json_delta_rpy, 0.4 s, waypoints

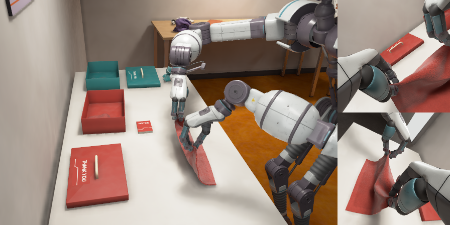R 715 -48 162, -1 -1 -100, 51 86 -1, 0, tips 24 50 152, 29 71 154, 6 67 153. L 738 157 152, 9 -3 -100, -97 22 -9, 1, tips 21 -50 152, 30 -72 154, 6 -72 154. Base. Camera 1150 1022 789, -30 -83 -47, -94 33 2

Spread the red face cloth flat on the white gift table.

{"right": {"position": {"x": 34.5, "y": -5.5, "z": -32.0}, "rotation": {"roll": 0.0, "pitch": -0.2, "yaw": -0.1}, "thumb": {"thumb_x": -0.6, "thumb_y": 10.1, "thumb_z": -4.0}, "index": {"index_x": 0.3, "index_y": -8.6, "index_z": -3.5}, "middle": {"middle_x": 0.4, "middle_y": -0.9, "middle_z": -0.7}}, "left": {"position": {"x": 32.0, "y": -4.4, "z": -28.7}, "rotation": {"roll": -0.1, "pitch": -0.4, "yaw": 0.1}, "grip": 0.00, "thumb": {"thumb_x": 2.6, "thumb_y": -13.3, "thumb_z": -4.7}, "index": {"index_x": -1.1, "index_y": 10.2, "index_z": -4.2}, "middle": {"middle_x": 0.4, "middle_y": 4.7, "middle_z": -2.3}}, "base": {"forward": -0.4, "left": 0.2, "turn_left": 0.0}}
